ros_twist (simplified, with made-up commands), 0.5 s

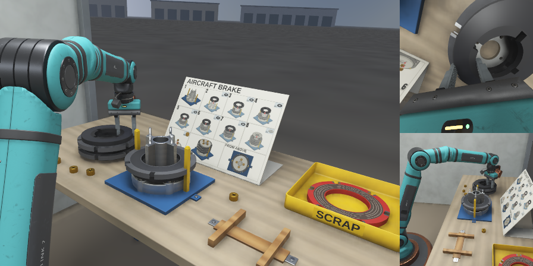R 843 141 74, 0 -1 -100, -35 94 -1, 44. Camera -147 -336 482, 92 18 -35, 21 -98 4

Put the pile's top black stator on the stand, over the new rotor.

twist: {linear: {x: -0.018, y: -0.026, z: 0.177}, angular: {x: 0.00, y: 0.00, z: 0.00}}
gripper: {position: 0.034}
